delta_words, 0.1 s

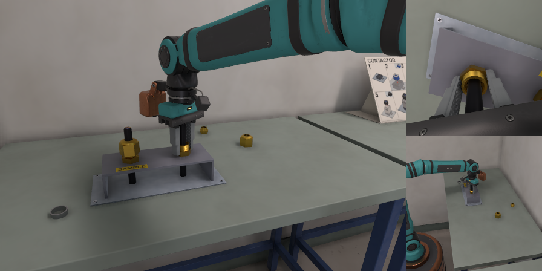R -49 267 625, 0 100 1, -65 0 -76, 37. Camera 350, 0 35 94, 100 -1 0

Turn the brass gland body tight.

R up 3 tipnear 1 cw 33 close 10
